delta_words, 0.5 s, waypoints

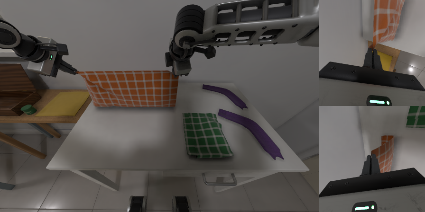R 65 207 414, 0 78 62, 16 62 -77, 2. L -364 208 418, 1 78 63, -18 62 -77, 3. Base. Head 0 45. Camera 593, 0 71 71, 100 0 0

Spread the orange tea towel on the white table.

R down 107 near 68 tipnear 12 open 2 L left 2 down 106 near 69 tipnear 12 open 1 B500500500 E500499
